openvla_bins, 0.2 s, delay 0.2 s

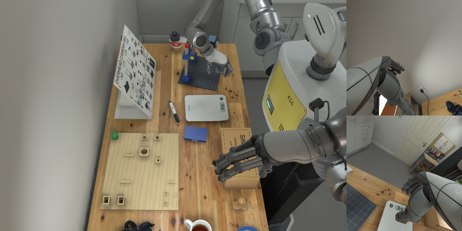R 218 -211 1439, 1 58 81, 98 15 -11, 61, tips 12 12 134, 26 89 136, 7 90 135, -11 43 71. L 147 111 624, -47 61 64, 86 17 48, 104, tips 9 10 133, 25 -112 135, 6 -113 135, -11 -113 131. Base. Camera 1229, 0 -59 -81

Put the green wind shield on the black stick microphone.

99 149 116 127 107 98 151 128 128 128 128 128 128 128 128 128 128 128 128 128 128 128 128 128 128 255 128 128 128 128 128 128 128 128 128 128 128 128 128 128 128
